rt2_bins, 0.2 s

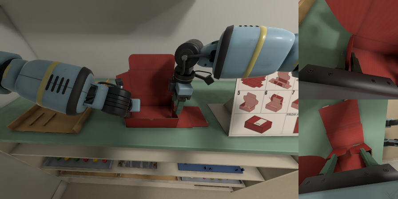R 548 -97 78, 0 2 -100, -100 -3 -1, 72. L 564 112 33, 65 4 -76, 4 -100 -2, 15. Base. Camera 221 3 380, 76 4 -65, 5 -100 0

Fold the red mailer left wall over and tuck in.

0 128 128 129 128 128 128 85 128 127 126 123 128 127 255 128 128 128
